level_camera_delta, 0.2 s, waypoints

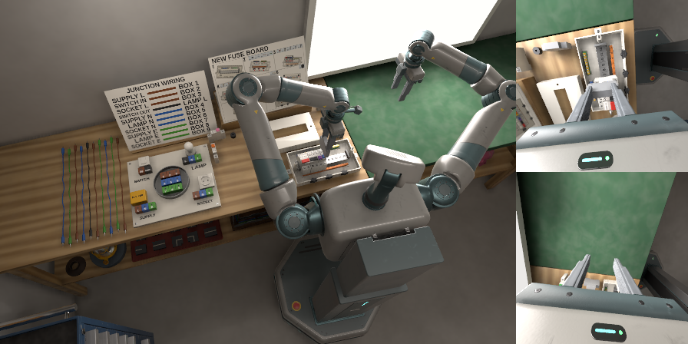R 544 1170 981, 0 100 0, 25 0 -97, 56. L 245 1242 793, -1 100 0, 23 0 -97, 43. Base. Camera 1408, -3 88 47, 100 3 0

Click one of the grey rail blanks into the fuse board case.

R499500500500500500500 L521540493499498500490 B500500500
